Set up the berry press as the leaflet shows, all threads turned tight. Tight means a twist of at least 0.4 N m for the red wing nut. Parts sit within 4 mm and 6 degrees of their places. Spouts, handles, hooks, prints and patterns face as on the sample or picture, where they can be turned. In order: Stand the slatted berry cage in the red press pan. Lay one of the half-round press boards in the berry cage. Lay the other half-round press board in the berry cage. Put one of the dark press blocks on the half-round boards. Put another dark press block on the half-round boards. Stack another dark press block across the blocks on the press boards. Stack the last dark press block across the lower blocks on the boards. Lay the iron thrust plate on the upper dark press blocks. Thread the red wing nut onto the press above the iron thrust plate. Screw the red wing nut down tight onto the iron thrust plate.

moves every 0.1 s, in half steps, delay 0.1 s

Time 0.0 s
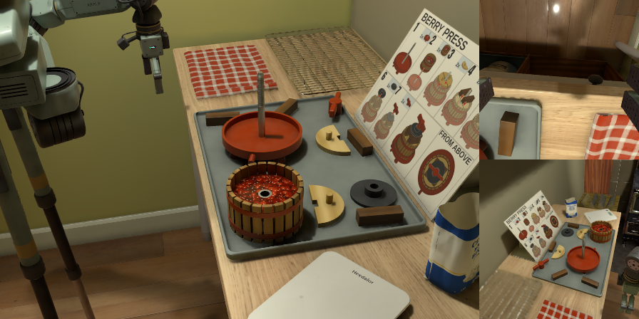C534 R434663596500600500474500596120e347622611

hold
B505499500
B517497500
B533495500
B546493500
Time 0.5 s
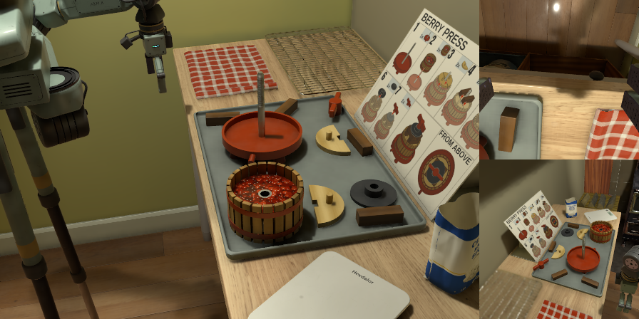C534 R440662596500600500474500596120e354622611

B552492501
B551493501
B541494500
B528496500
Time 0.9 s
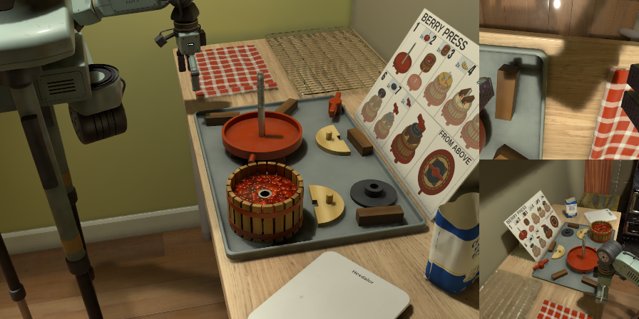C534 R460663599500600500473500596120e370622613

B511498500
hold
hold
hold
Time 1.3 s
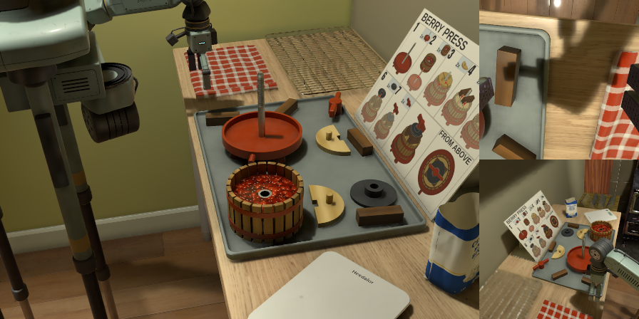C534 R465663599500600500473500596120e378622614

hold
hold
hold
R505498488500500500460
R511496469500502500460
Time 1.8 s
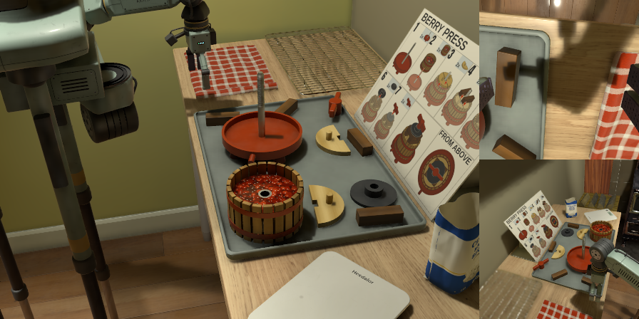C534 R465663599500600500473500596120e378621614

R521494443500504498460
R530492419500504496460e549488514
R538488400500506494460e569488519
R541486390500506494460e589490522
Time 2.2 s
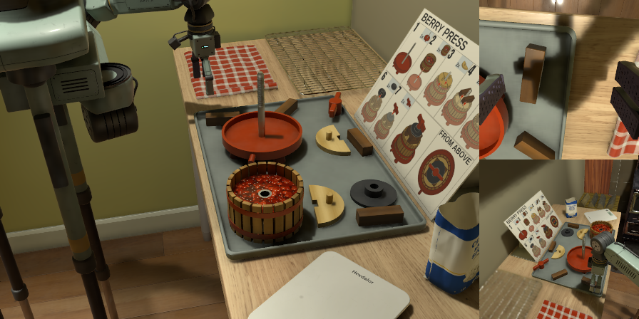C534 R470661585502600500476500597095e388618617

R543486384500506494460e611494525
R543488384500508494460e625494516
R543488384500508494460e636492506
R545486382500508494466e648496495
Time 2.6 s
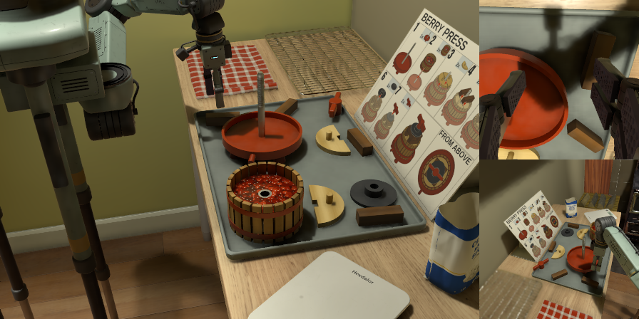C534 R479658560506600501481500598058e415616620

R545486384498508494500e643486476
R545486382498508494500e644486460
R545486382500508492500e650496447
R545486382500508492500e649506433
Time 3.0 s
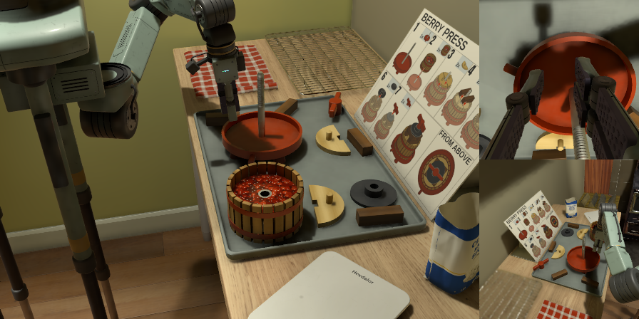C534 R487655538509600501486500599028e438613615

R545486382500508494500e635500420
R545486384500508494500e622502409
R539486392500506492500e596496410
R534490408500506494500e573500421
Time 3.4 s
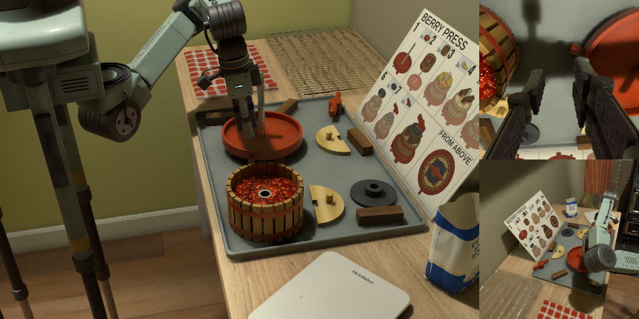C534 R498652510514599501493500600029e473612593

R525492437500504496500e557512439
R518496459e536512462
R509498482498502498500e513504485
Re502500498
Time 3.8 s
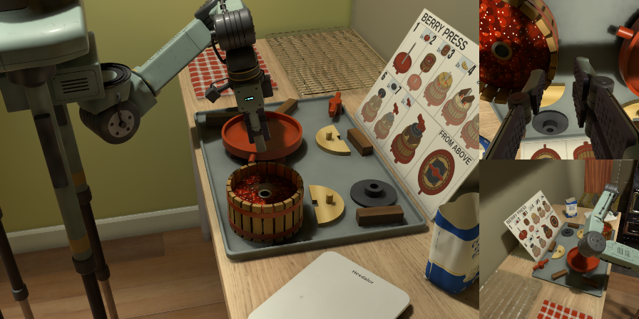C534 R502651498516599501495499600029e481614584

hold
hold
R502510500
R500522500
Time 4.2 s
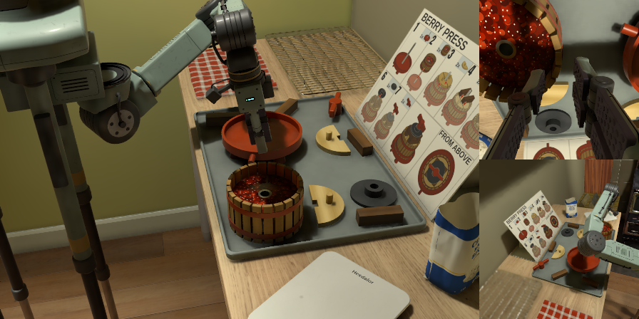C534 R503650497517599501496500600029e481614583

R500538500
R500550498
R502552498
R500548500
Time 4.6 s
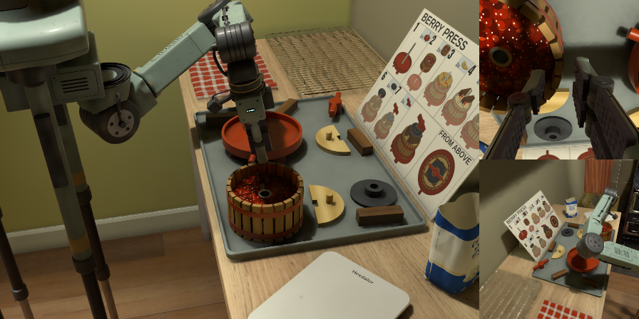C534 R503659497517599501496500600029e483618585

R500536500
R500522500
R500510500
hold
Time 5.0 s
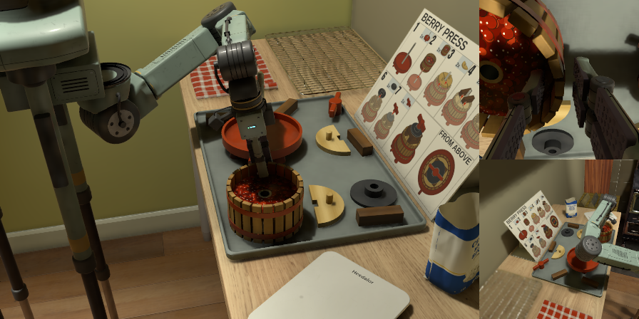C534 R503666497517599501496500600029e484621585

hold
R500500500500500500471
hold
hold
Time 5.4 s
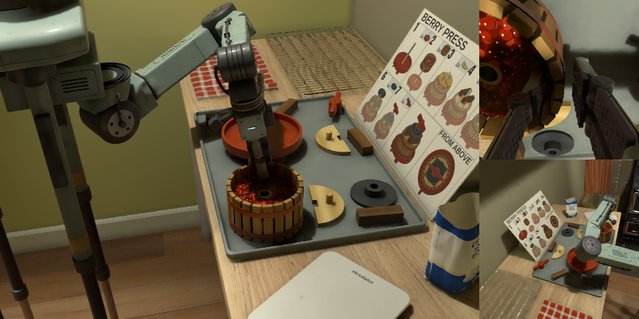C534 R503666497517599501496500600023e484621586

hold
hold
hold
hold
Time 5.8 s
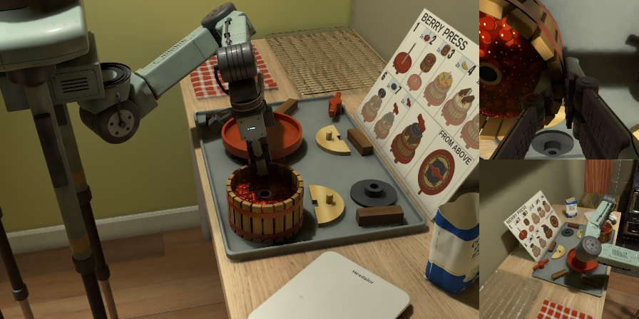C534 R503666497517599501496500600009e484621586

hold
hold
hold
R500486500
R500470500
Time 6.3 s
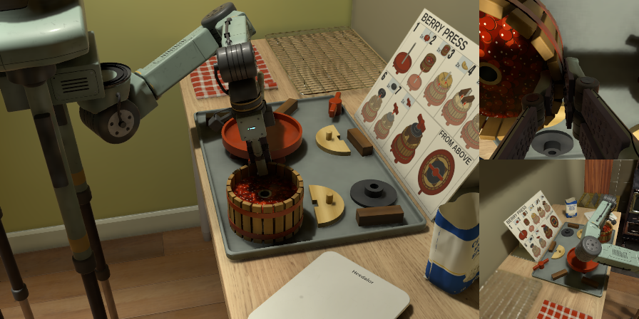C534 R503666497517599501495500600009e484621586

R500438502
R500410504e482462495
R501384512494504498500
R503374526494508498500
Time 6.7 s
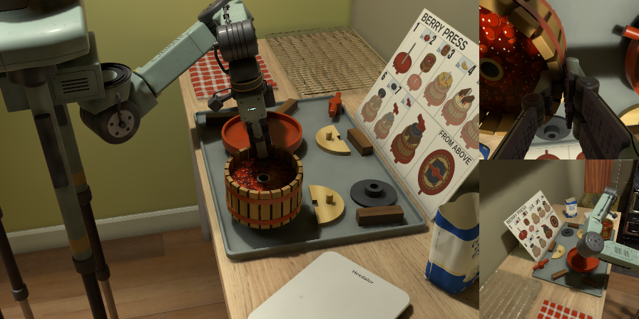C534 R503649499516599502497498600009e481613584

R504380544492510498500
R507392560492512500500
R510402580494514500500e470500539
R512416594494514500500e456498550
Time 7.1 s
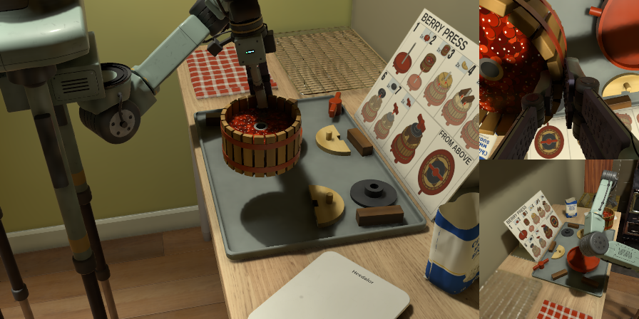C534 R504626511516599498507501600009e475611588

R513432604492514498500e437492561
R513442612492514498500e419486566
R513456612494512500500e416486558
R515462615494512500500e416488552
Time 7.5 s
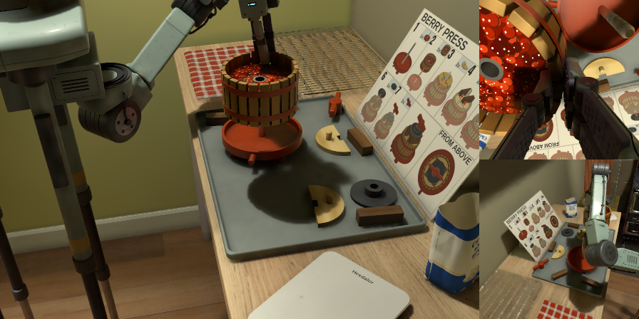C534 R507615531515599493517504598009e465609598

R515468619492514500500e418490544
R513472618492514500500e425490535
R511482610494512500500e439496527
R510492594494510500500e453502522
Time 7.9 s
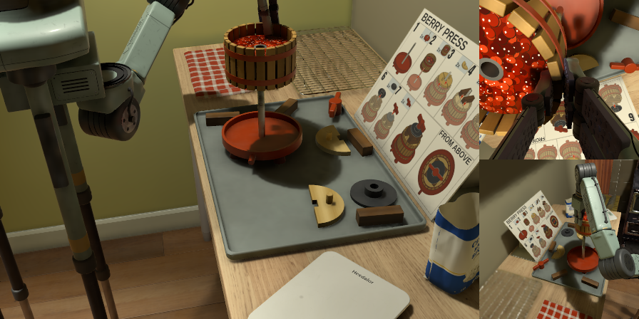C534 R510609557513598489528507596009e448606606

R507506560494506500500e473512519
R503514530496504500500e487518517
R502510508496502500500e494516510
R500500500e498508504
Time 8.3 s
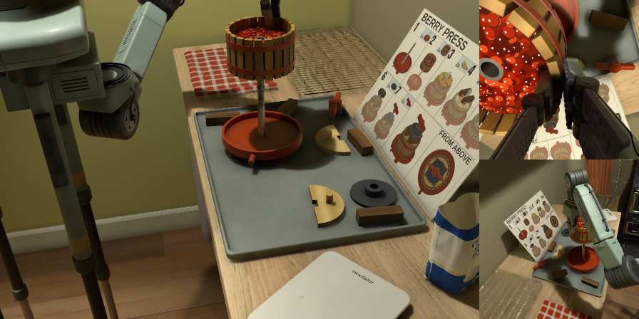C534 R511612568514598487533508594009e441608611

Re502502500
hold
R500496500494500502500
hold
R498498500
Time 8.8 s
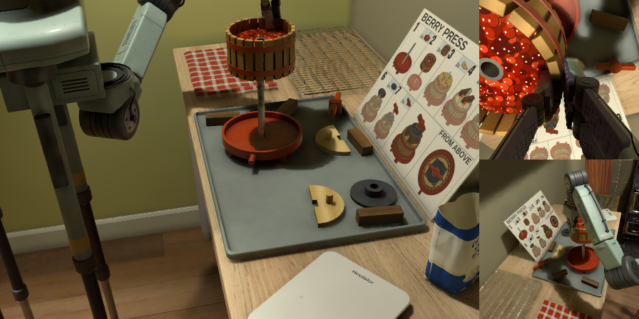C534 R511612568513598486533508594009e441608611

R498500498498502502500
R498506498
R498512498496502500500
R498516500496502500500
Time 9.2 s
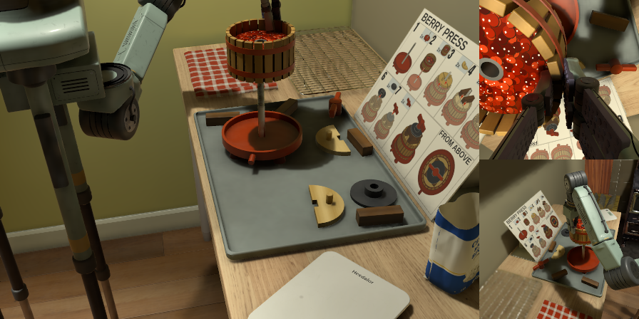C534 R511613568513598487534508594009e442609611

R498518500
R498528500e493516512
R498544500e489522517
R498556500
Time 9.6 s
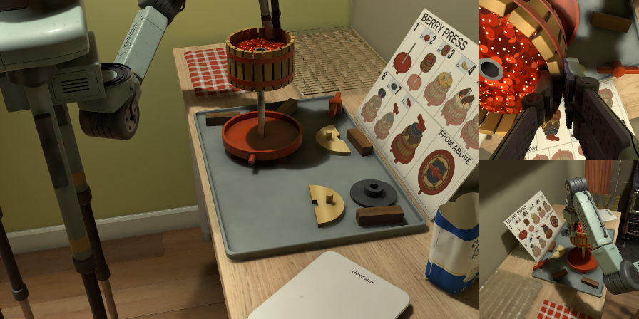C534 R511619568513598487535507594009e440612614

R500560500
R500560500
R498560500
R498562500e489532517
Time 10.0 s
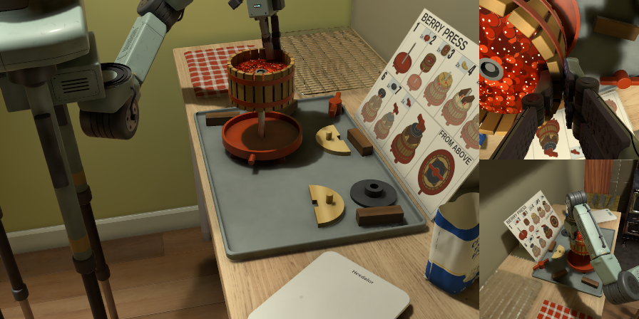C534 R511635568514598487535507594009e438622619

R498558500e489530515
R498558500
R498560500
R498552500
